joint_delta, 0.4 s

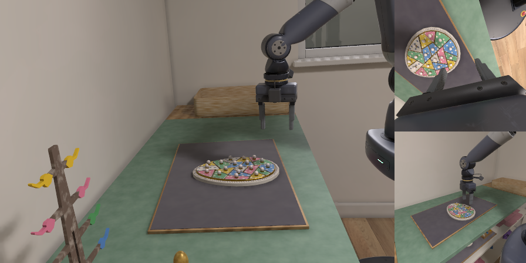R joints -7 27 97 -1 56 111, 458 47 173, 0 -1 -100, -97 25 0, 70. Torso joints 478. Base. Camera 582 1128 484, 10 -95 -28, -99 -8 -8

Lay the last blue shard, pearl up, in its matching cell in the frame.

done
